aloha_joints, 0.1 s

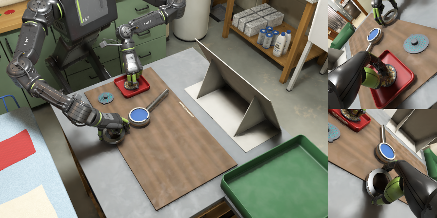R joints 73 49 -76 61 113 -71 -69, 563 -305 31, -1 -1 -100, 28 96 -1, 85, tips 15 -3 124, 23 97 125, 6 97 125, -10 43 56, -22 42 51. L joints 79 17 -95 117 40 -78 77, 396 -59 37, 1 0 -100, -88 47 0, 10, tips 14 -33 124, 24 -58 125, 6 -59 125, -10 -43 56, -22 -42 51. Torso joints 395. Base. Camera 1243 -719 1001, -47 49 -73, 72 69 0
[1.370, 0.304, -1.658, 2.049, 0.695, -1.360, 1.346, 0.11, 0.014, -0.033, 0.124, 0.024, -0.058, 0.125, 0.006, -0.059, 0.125, -0.010, -0.043, 0.056, -0.022, -0.042, 0.051, 1.280, 0.848, -1.322, 1.064, 1.980, -1.235, -1.205, 0.89, 0.015, -0.003, 0.124, 0.023, 0.097, 0.125, 0.006, 0.097, 0.125, -0.010, 0.043, 0.056, -0.022, 0.042, 0.051, 0.395, 0.000, 0.000, 0.000]

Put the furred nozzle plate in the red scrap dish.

[1.363, 0.304, -1.663, 2.047, 0.685, -1.358, 1.349, 0.00, 0.015, -0.044, 0.121, 0.022, -0.052, 0.123, 0.006, -0.056, 0.124, -0.010, -0.044, 0.055, -0.021, -0.042, 0.051, 1.280, 0.848, -1.322, 1.064, 1.980, -1.235, -1.205, 0.73, 0.015, 0.018, 0.125, 0.022, 0.086, 0.126, 0.007, 0.086, 0.125, -0.010, 0.043, 0.056, -0.021, 0.041, 0.051, 0.395, 0.000, 0.000, 0.000]
